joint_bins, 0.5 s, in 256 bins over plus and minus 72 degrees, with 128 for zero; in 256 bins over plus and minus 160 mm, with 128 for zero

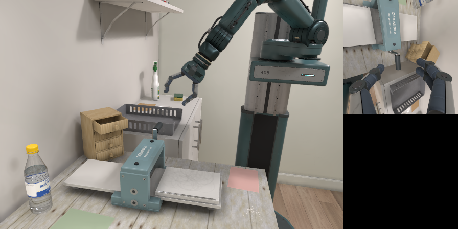R joints -37 92 46 96 -64 11 90, 416 -335 307, 17 -54 -82, 4 -83 56, 58, tips 0 -38 122, 10 35 123, -10 35 123. Torso joints 853. Camera 1230 -131 518, -92 -24 -32, -27 96 3

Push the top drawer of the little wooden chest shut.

201 63 143 120 135 129 82 140 128 128 128 128 128 128 128 128 128 128
